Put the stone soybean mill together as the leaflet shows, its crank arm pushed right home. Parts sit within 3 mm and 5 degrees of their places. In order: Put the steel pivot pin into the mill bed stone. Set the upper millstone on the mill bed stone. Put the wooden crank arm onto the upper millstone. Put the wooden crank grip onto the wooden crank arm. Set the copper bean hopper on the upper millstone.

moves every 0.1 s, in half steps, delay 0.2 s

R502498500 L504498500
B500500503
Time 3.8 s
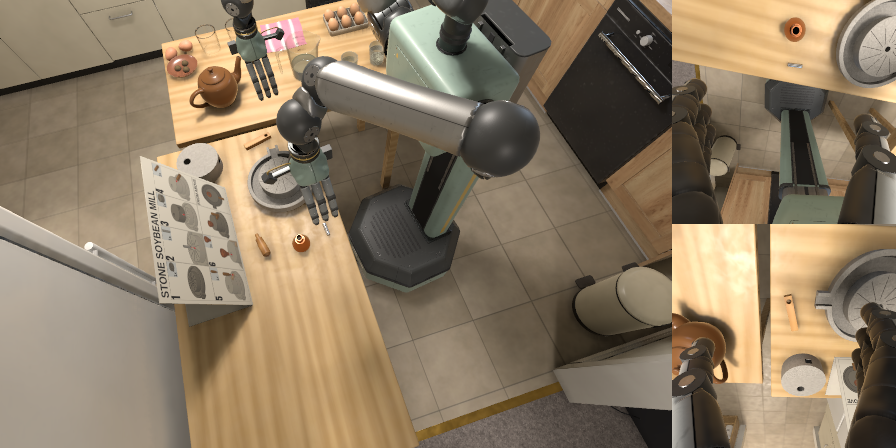C566 R439697462501600500541500409126t500425645i523574647m500574647r477574647e486608519 L483678353501600500460500591126t500576645i523426647m500426647r477426647e555598326

B498501510
R504498498 B497503519
B495504528
L506500496 B494505537
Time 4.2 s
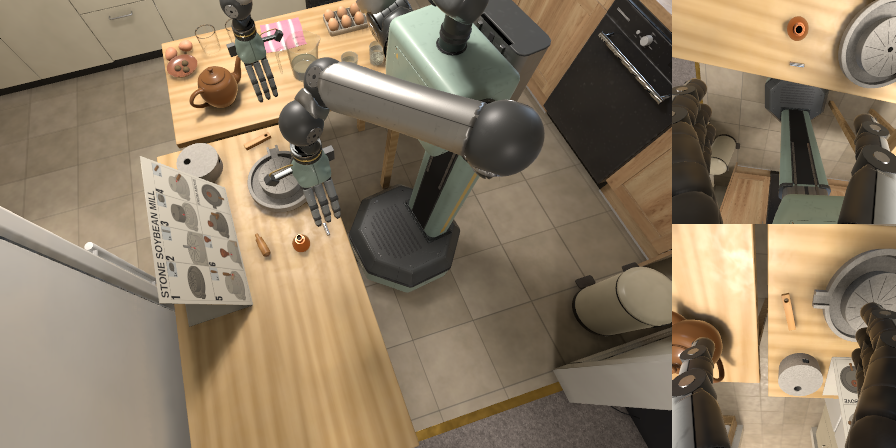C566 R439697457501600500544500410126t500425645i523574647m500574647r477574647e484608516 L487678350501600500456501590126t500576645i523426647m500426647r477426647e559598325

B492506547
B491507554
B490508560
B489509566
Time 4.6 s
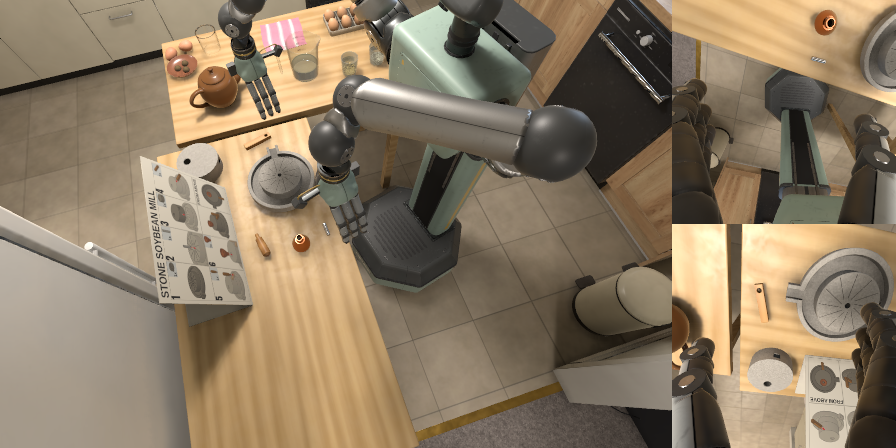C566 R442697435501600501557500418126t500425645i523574647m500574647r477574647e477608502 L505678336501600500443500582126t500576645i523426647m500426647r477426647e578598323

B488509572
B487509575
B487510577
B487510579
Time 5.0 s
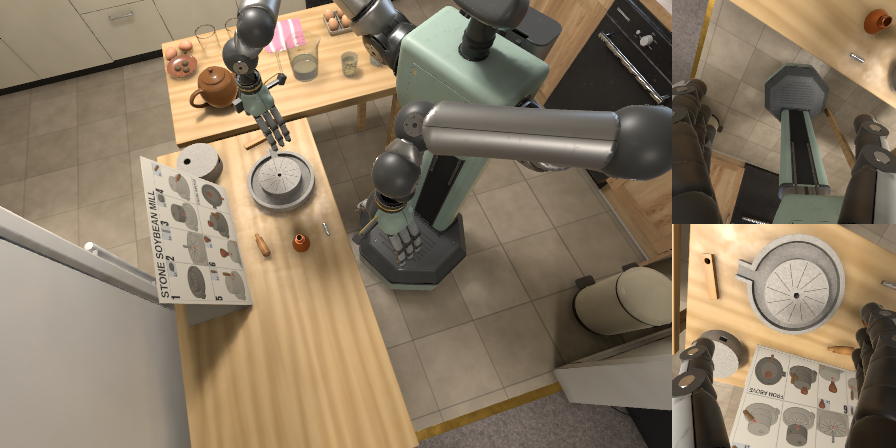C566 R451697404501600501574500433126t500425645i523574647m500574647r477574647e471608478 L535678322501600501426500567126t500576645i523426647m500426647r477426647e607598324

B487510580
B486510579
L502498502 B487510578
B488509574
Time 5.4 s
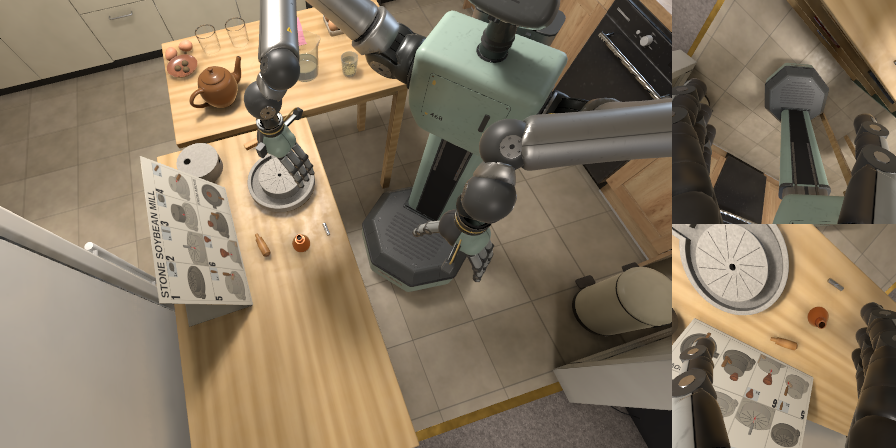C566 R466697376501600501587500450126t500425645i523574647m500574647r477574647e470608450 L565678314501600501414500550126t500576645i523426647m500426647r477426647e639598334

B488509569
B489508564
B491507557
B492507550
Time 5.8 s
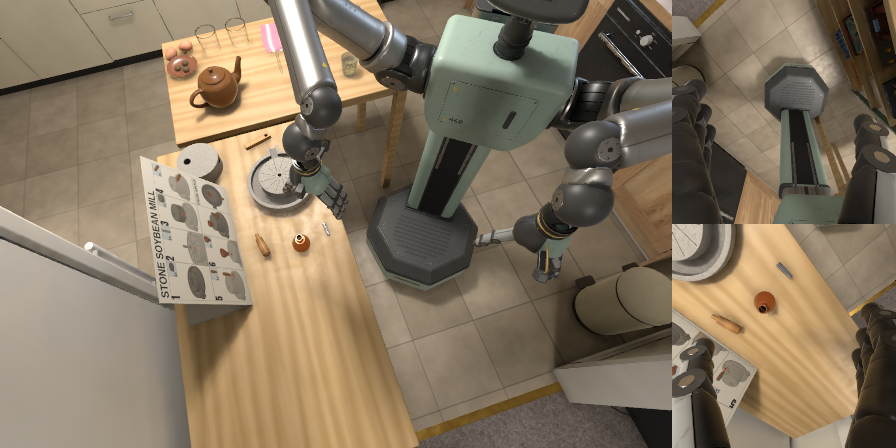C566 R487697353500600501595500469126t500425645i523574647m500574647r477574647e475608426 L597678314500600501405500531126t500576645i523426647m500426647r477426647e665598348

B493506542
B494504533
B496503525
B498502515
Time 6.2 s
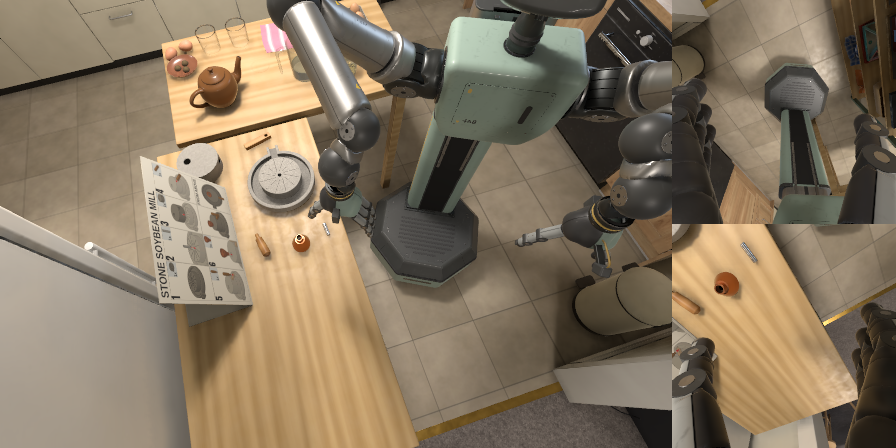C566 R503697340500600501599500483126t500425645i523574647m500574647r477574647e480608412 L618678317500600501401500517126t500576645i523426647m500426647r477426647e679598360

hold
hold
hold
hold
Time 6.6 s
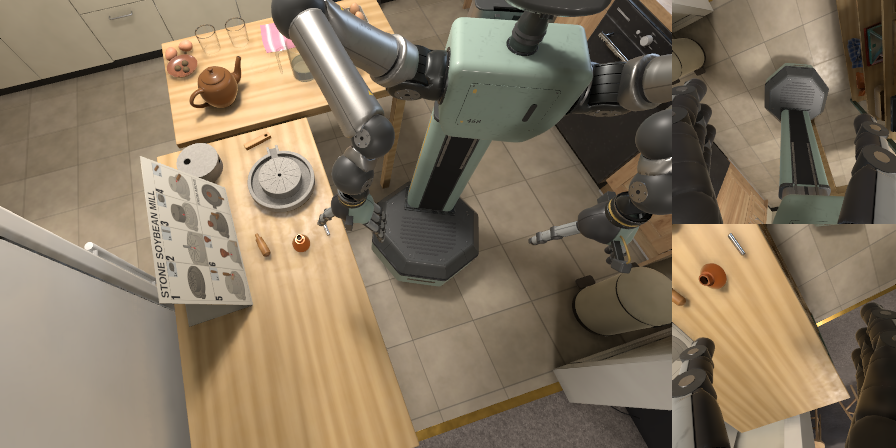C566 R505697339500600501599500485126t500425645i523574647m500574647r477574647e482608409 L620678317500600501401500515126t500576645i523426647m500426647r477426647e682598363

hold
hold
hold
hold
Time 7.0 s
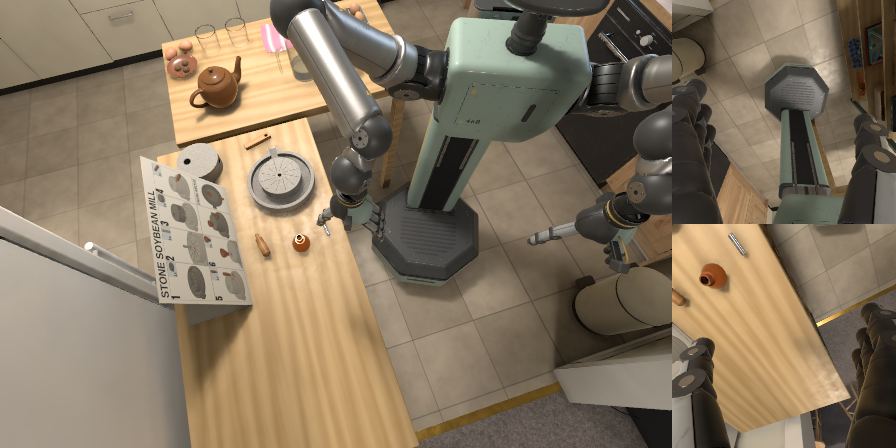C566 R505697339500600501599500485126t500425645i523574647m500574647r477574647e481608409 L620678318501600501401500515126t500576645i523426647m500426647r477426647e682598363

hold
Ri500506498r500506498
Ri500516492r500516492
Ri500516492r500516492
Ri500522486r500522486
Ri500516488r500516488
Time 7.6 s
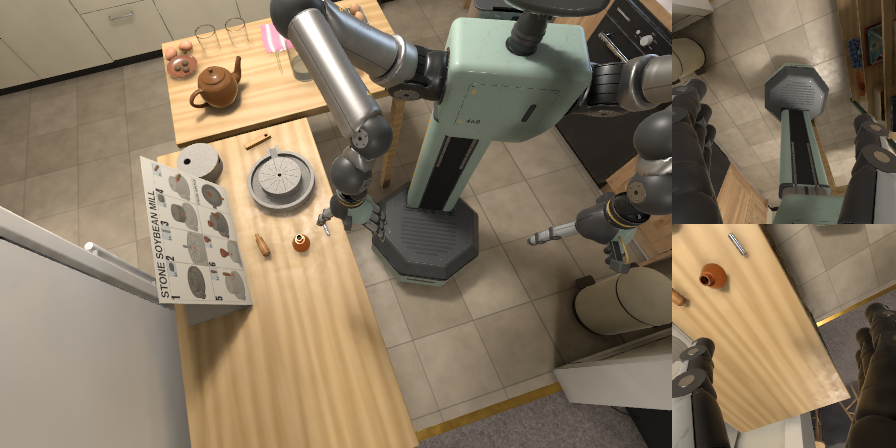C566 R505697339500600501599500485126t500425645i523586641m500574647r477586641e481608409 L620678317501600501401500515126t500576645i523426647m500426647r477426647e682598363

Ri500509493r500509493
Ri500504496r500504496
hold
Ri500504497r500504497
R498502504500498500500
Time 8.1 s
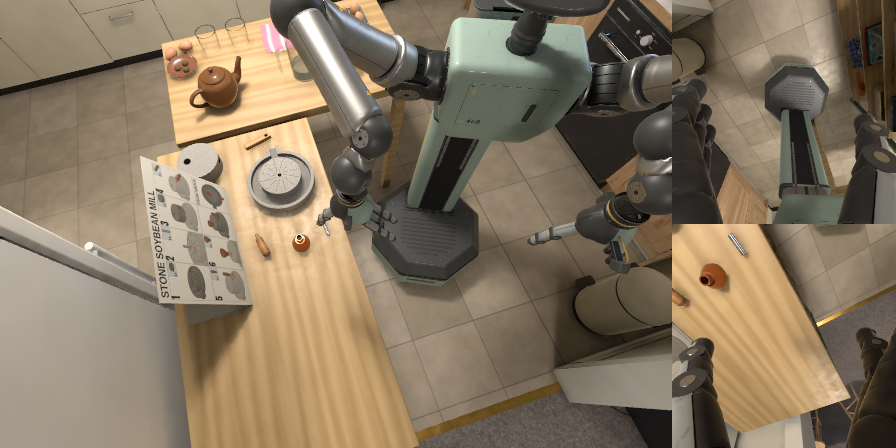C566 R505697339500600501599500485126t500424645i523599632m500574647r477599632e481608409 L620678317501600501401500515126t500576645i523426647m500426647r477426647e682598363

R488514507500494500500
R474528511498490502500e494504506
R463542518498486502500e493504514
R457554524496480502500e487508519
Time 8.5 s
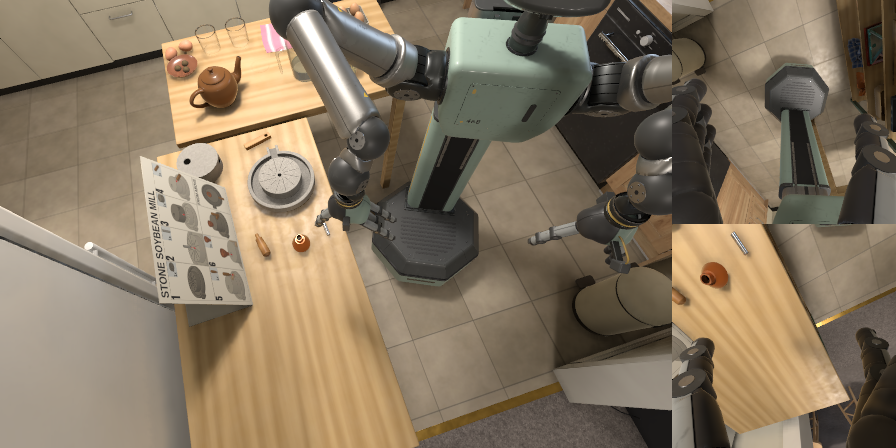C566 R501702340499600501600501491126t500424645i523603629m500574647r477603629e480609410 L620678317501600501401500515126t500576645i523426647m500426647r477426647e682598363

R455564530496478500500e483512521
R454572538496476500500e483514525
R458578546496474500500e481518527
R464580552496472498500e481520527
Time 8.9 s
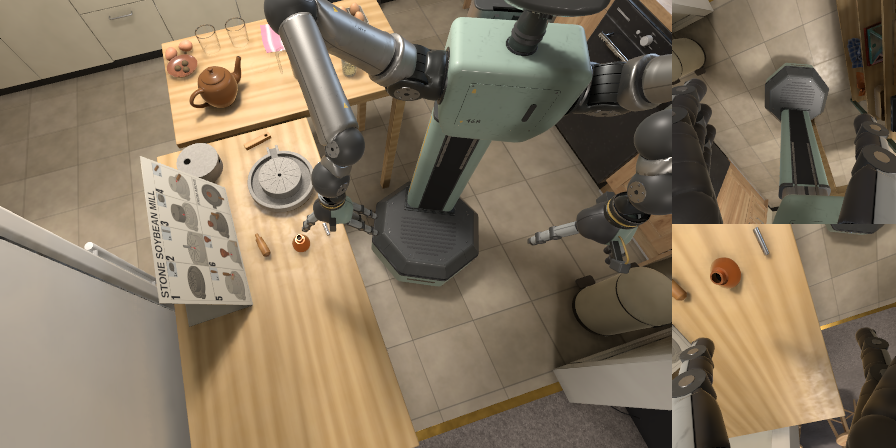C566 R492714346500600499600500506126t500424645i523603629m500574647r477603629e477611415 L620678317501600501401500515126t500576645i523426647m500426647r477426647e682598362

R474576553496474496500e481518527
R484572555494478496500e483518525
R492564552494480496500e485518523
R500552546496484496500e487518519
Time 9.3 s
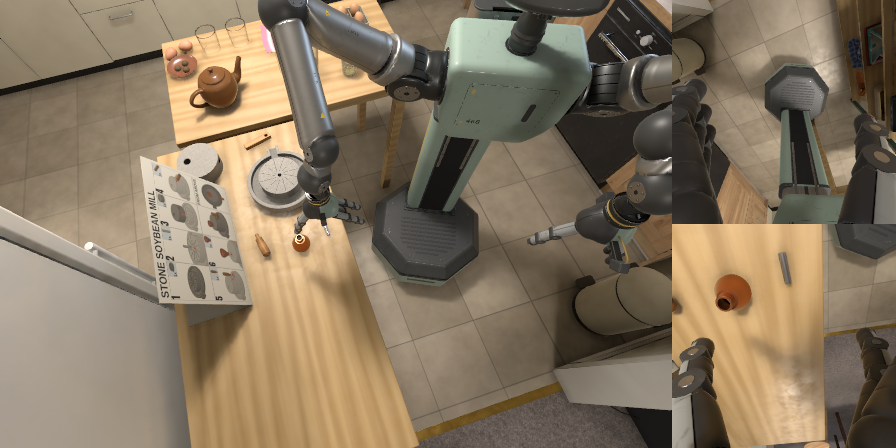C566 R485734359504600495596497527126t500424645i523603629m500574647r477603629e473616422 L620678317501600501401500515126t500576645i523426647m500426647r477426647e682598363

R504540538496488498500e489514515
R503528526496490498500e492510510
R505514516
R504504508
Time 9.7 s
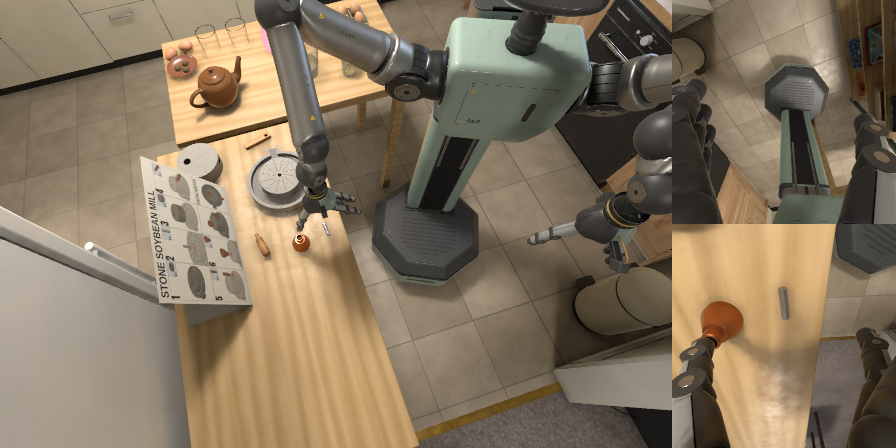C566 R486742365507599493593496535126t500424645i523603629m500574647r477603629e470619426 L620678317501600501401500515126t500576645i523426647m500426647r477426647e682598362

hold
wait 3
R502496502
hold
R502496504
